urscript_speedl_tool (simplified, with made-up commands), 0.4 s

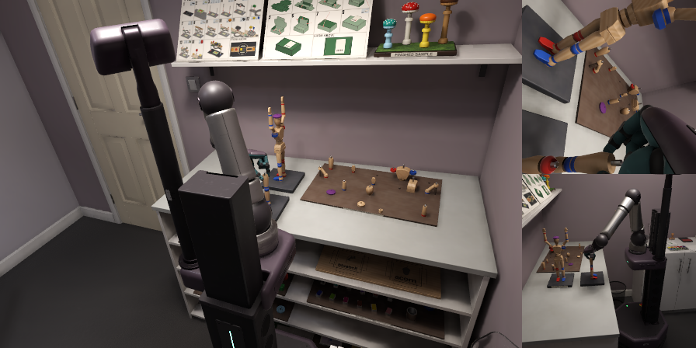R -59 693 1190, 32 89 -33, 80 -7 60, 8, tips 12 32 124, 15 64 125, 6 45 63, -10 43 56, -22 42 51. Base. Camera 859, -5 50 87, 99 10 0

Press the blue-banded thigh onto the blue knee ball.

speedl(in_tool([-0.005, 0.003, -0.007, 0.00, 0.00, 0.00]), a=5)
rq_move(208)
set_thumb([-0.008, -0.074, 0.021])
set_index([-0.010, 0.072, 0.022])
set_middle([0.000, -0.001, 0.009])
set_ring([0.000, 0.000, 0.004])
set_little([0.000, 0.000, 0.005])
set_base([0.000, 0.000, 0.000])
